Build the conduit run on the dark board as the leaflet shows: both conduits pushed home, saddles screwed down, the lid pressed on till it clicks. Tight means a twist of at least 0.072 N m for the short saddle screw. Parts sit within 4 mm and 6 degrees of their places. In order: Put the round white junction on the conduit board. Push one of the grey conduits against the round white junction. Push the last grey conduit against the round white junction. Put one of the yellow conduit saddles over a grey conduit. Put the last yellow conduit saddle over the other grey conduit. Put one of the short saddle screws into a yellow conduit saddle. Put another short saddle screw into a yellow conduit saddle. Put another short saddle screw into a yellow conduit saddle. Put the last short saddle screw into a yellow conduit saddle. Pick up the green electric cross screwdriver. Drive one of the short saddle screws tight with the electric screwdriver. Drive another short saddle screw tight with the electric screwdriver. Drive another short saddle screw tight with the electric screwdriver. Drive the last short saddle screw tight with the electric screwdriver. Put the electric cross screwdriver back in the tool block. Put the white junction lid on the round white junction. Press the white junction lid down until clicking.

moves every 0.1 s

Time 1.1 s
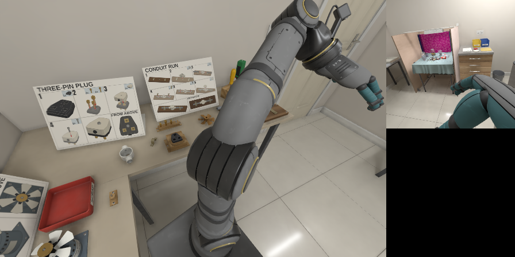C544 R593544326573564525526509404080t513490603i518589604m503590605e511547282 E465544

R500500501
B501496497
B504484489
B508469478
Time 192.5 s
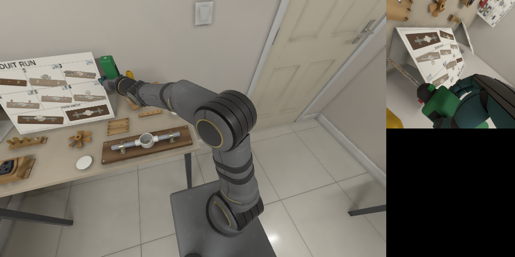C553 R422588379476517596403501475036t513515605i521564605m506564605e515552291 E484553

hold
hold
hold
hold
R501499501 B497500500
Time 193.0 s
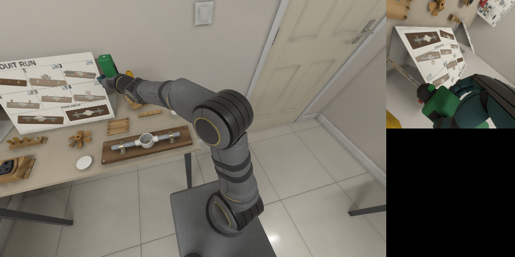C553 R421588380476517595403502475036t513515605i521564605m506564605e514553293 E484553

B486502500
B472505501
B458508501
Rt499524493 B448509501
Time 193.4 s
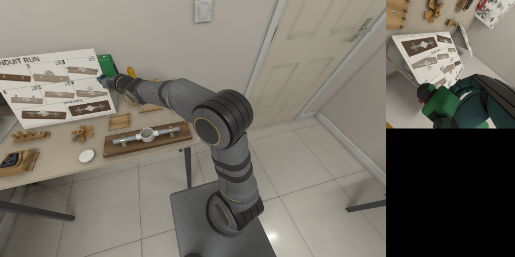C553 R420586379475517595403501474036t513515605i521564605m506564605e514550291 E484553

B441510501
B439511501
B442510501
B449509501
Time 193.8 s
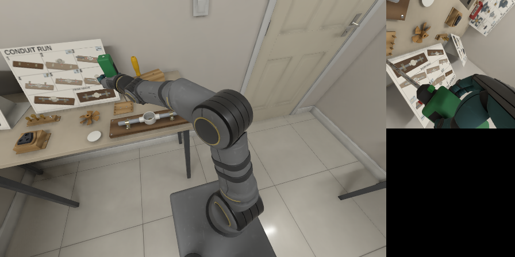C553 R420586379476517596403502475036t512515604i521563605m506564605e513551292 E484553

B461507501
B475505501
Rt502524494 B489502501
hold
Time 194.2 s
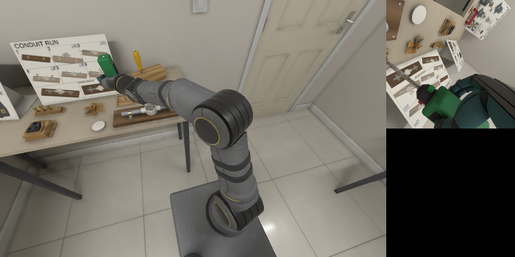C552 R422585383474517595404502474036t511515604i521563605m506564605e516551297 E484553

hold
hold
hold
hold
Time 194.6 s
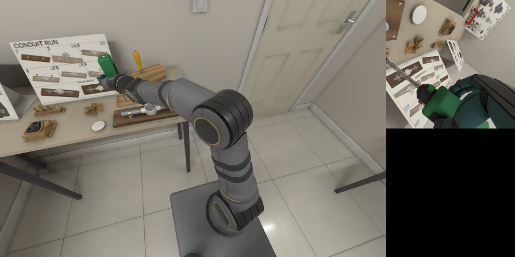C552 R422586383474517595404502474036t512515604i521563605m506564605e516551297 E484553

R501500500
R501507500
R501515500
R501522501
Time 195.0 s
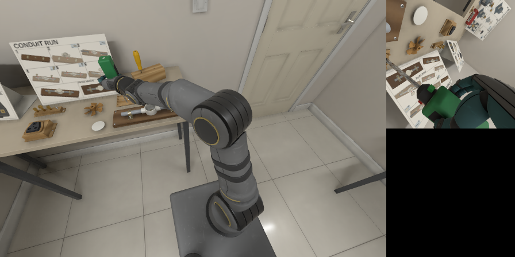C552 R422588383474517595404501474036t512515604i521563605m506564605e516551297 E484553

R501522501
R501516501
hold
hold
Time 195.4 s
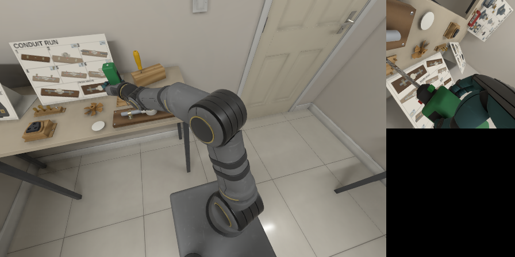C552 R422594383474517595404502474036t512515604i521563605m506564605e514552298 E484553

hold
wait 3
Rt503525494
hold
hold
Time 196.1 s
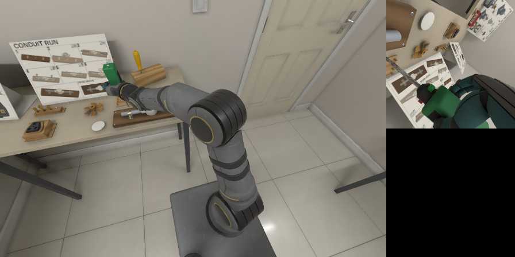C552 R422594383474517595404502474036t513515604i521564605m506564605e514552298 E484553

R501503499
R501507499499500501500
R501511499499500502500
R501511500
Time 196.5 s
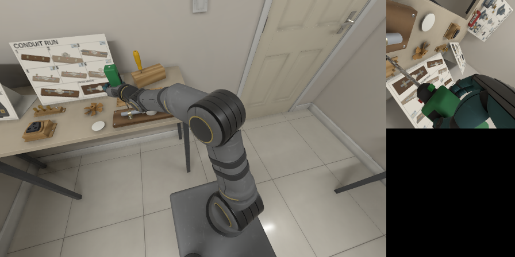C552 R422596383474517595404501474036t514515605i521564605m506564605e514552299 E484553

R502508500
R501504500500500501500t500525493i498487497
hold
hold
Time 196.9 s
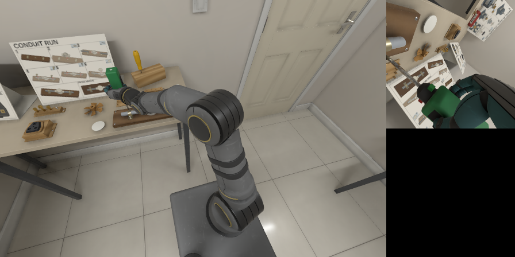C552 R422598383474517595403499474036t513515604i520564605m506564605e513553300 E484553

hold
R503499501
R504499502
R504501502
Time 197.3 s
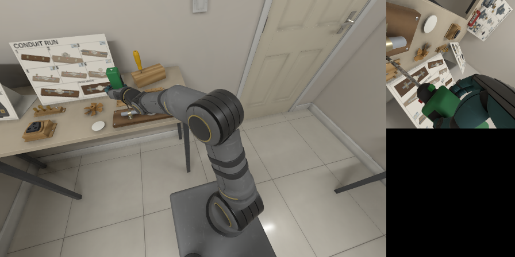C552 R423599383474517595403499474036t513515604i520564605m506564605e513553300 E484553

R503502501
hold
R502502500
hold
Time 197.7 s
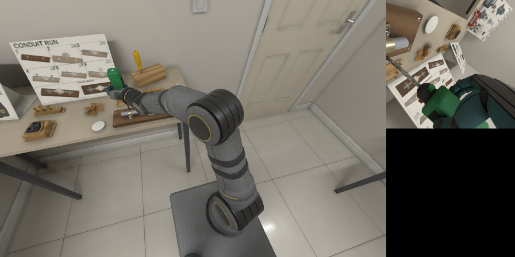C552 R423600383474517595403499474036t513515604i520564605m506564605e513553300 E484553

hold
hold
R501500500
R501502500
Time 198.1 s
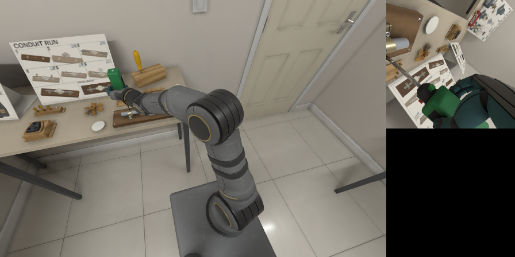C552 R423600383474517595403499474036t513515604i520564605m506564605e513553300 E484553

R501503500
hold
R501503501
hold
hold
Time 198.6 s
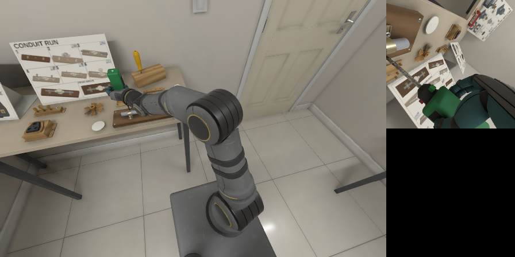C552 R423600383474517595404499474036t512515604i520564605m505564605e513553300 E484553

hold
hold
hold
hold
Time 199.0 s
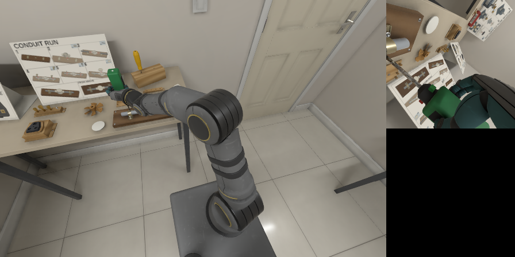C552 R423600383474517595404499474036t512515604i520564605m505564605e513553300 E484553

hold
hold
R501503501
hold
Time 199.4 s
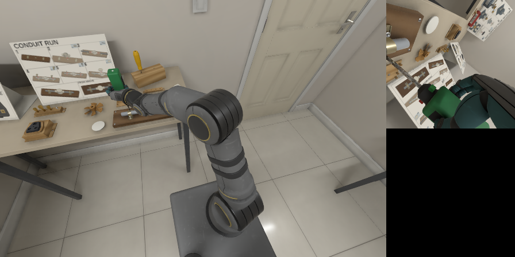C552 R423600383474517595404499474036t512515604i520564605m505564605e513553300 E484553

hold
hold
hold
hold
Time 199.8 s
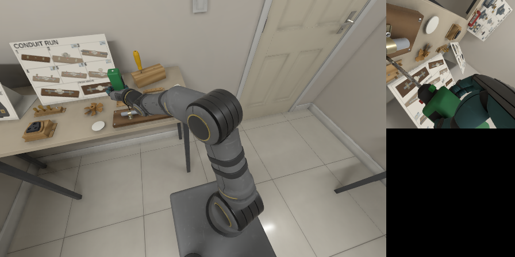C552 R423600383474517595404499474036t512515604i520564605m505564605e513553301 E484553

hold
hold
R501503500
hold
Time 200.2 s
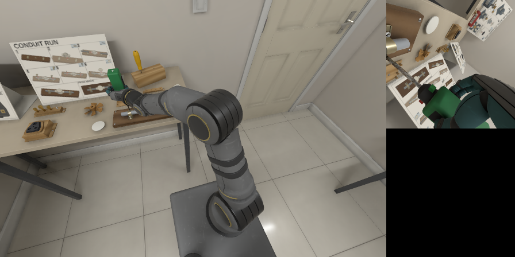C552 R423600383474517595404499474036t512515604i520564605m505564605e513553301 E484553

hold
R501503501
hold
hold
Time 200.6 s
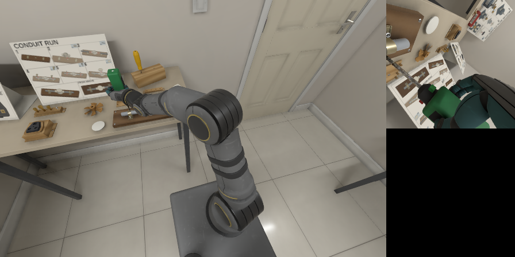C552 R423600383474517595404499474036t512515604i520564605m505564605e513553301 E484553

hold
R501504501
hold
hold
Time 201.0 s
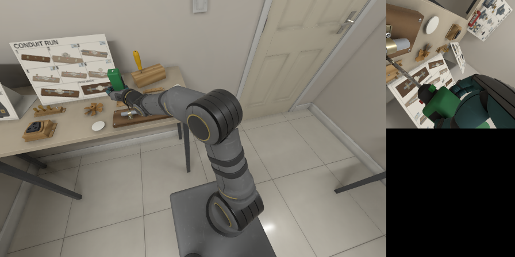C552 R423600383474517595404498474036t512515604i520564605m505564605e513553301 E484553

hold
hold
hold
hold
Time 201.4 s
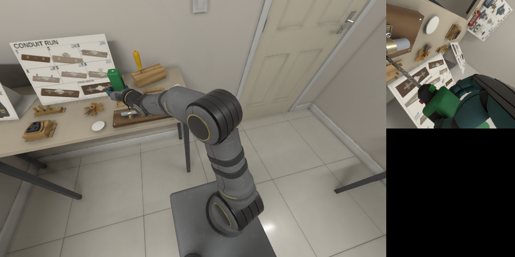C552 R423600383474517595404498474036t512515604i520564605m505564605e513553301 E484553

hold
hold
R501504501
hold
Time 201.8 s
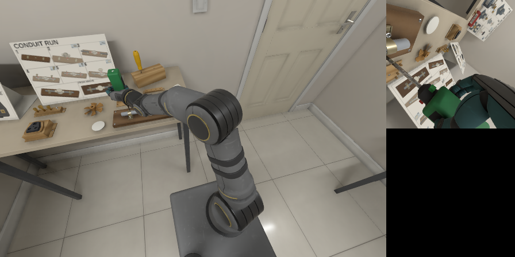C552 R423601383474517595404498474036t512515604i520564605m505564605e513553301 E484553

hold
hold
hold
hold
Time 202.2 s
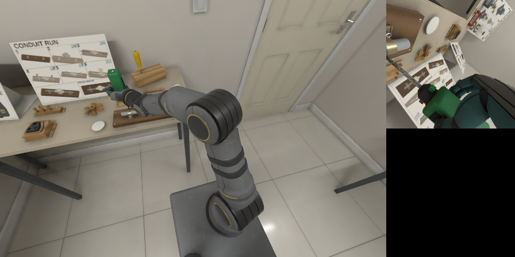C552 R423601383474516595404498474036t512515604i520564605m505564605e513553301 E484553

hold
R501504501
hold
hold
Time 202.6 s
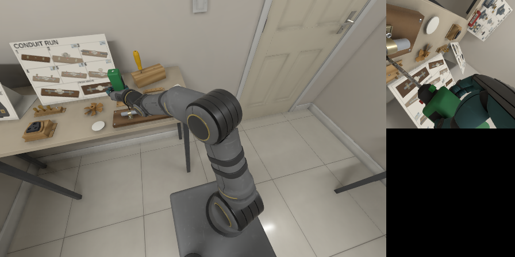C552 R423601383474516595404498474036t512515604i520564605m505564605e513553301 E484553

hold
hold
hold
R501504501
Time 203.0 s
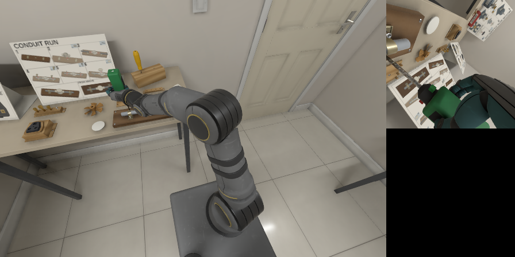C552 R423601383474516595404498474036t512515604i520564605m505564605e513553301 E484553

hold
hold
hold
hold
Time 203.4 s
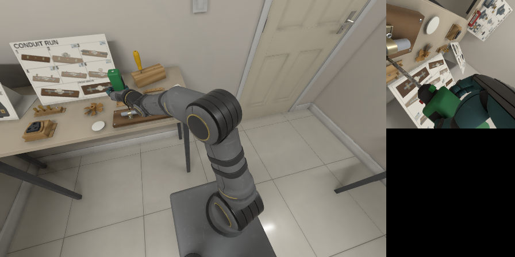C552 R423601383474516595404498474036t512515604i520564605m505564605e513554301 E484553

hold
R501504500
hold
hold
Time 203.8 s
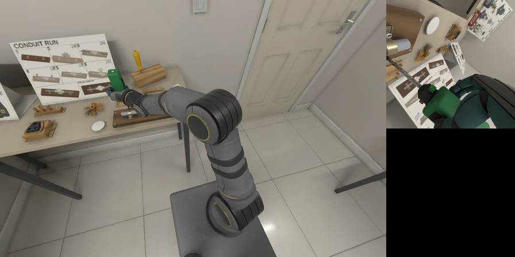C552 R423601383474516595404498474036t512515604i520564605m505564605e513553301 E484553

R501504501
hold
hold
hold
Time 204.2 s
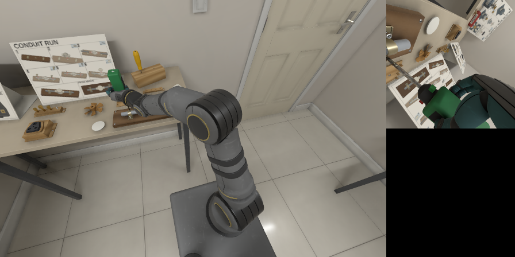C552 R423601383474516595404498474036t512515604i520564605m505564605e512554301 E484553

hold
hold
hold
hold
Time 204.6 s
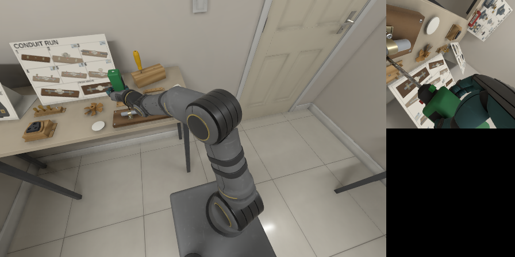C552 R423601383474516595404498474036t512515604i520564605m505564605e512554301 E484553

hold
hold
hold
hold
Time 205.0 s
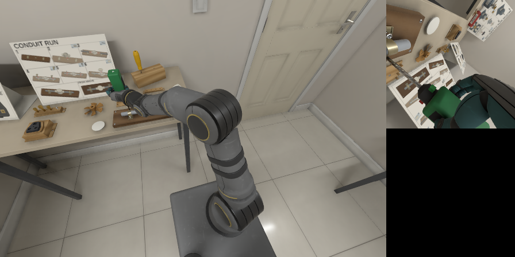C552 R423601383474517595404498474036t512515604i520564605m505564605e512554301 E484553

hold
hold
hold
hold
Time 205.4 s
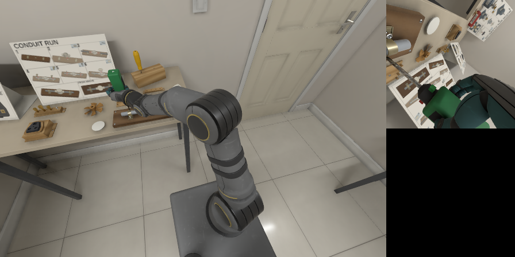C552 R423601383474517595404498474036t512515604i520564605m505564605e512554301 E484553

hold
hold
R501502501
R501501501
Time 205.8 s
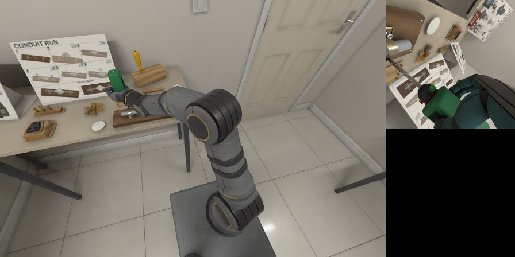C552 R423601383474517595404499474036t512515604i520564605m505564605e512554301 E484553

R501500501
R501499501
hold
R501498500
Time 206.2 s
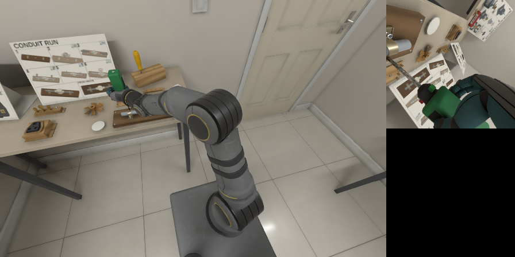C552 R423601383474517595404499474036t512515604i520564605m505564605e513553301 E484553

R501497500
hold
R501496500
hold
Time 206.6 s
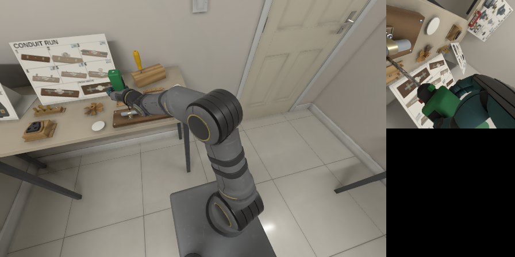C552 R423601383474517595403499474036t513515604i520564605m506564605e513553300 E484553

R501495500
hold
R501496501
R501496501
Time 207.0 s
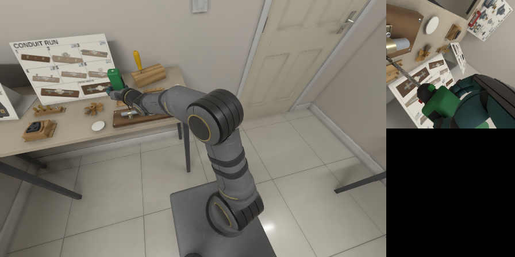C552 R423600383474517595403499474036t513515604i520564605m506564605e513553300 E484553

R501496501
R501496500
R501496500
R501496500
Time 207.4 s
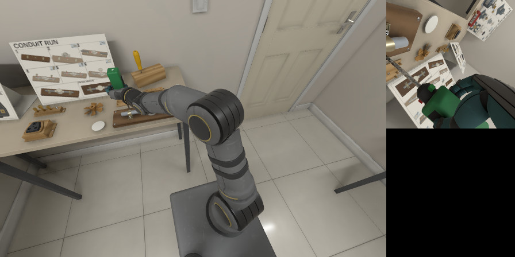C552 R423599383474517595403499474036t513515604i520564605m506564605e513553300 E484553

R501496500
R501496500
hold
hold
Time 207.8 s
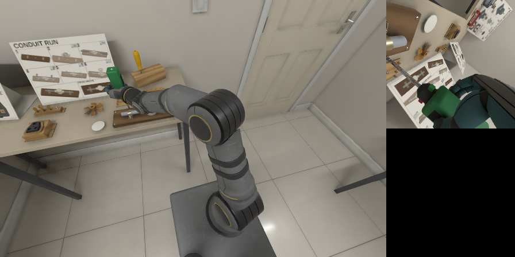C552 R423598383474517595403499474036t513515604i520564605m506564605e514553299 E484553

hold
R501502500
R501505499
R501507499
R501505499
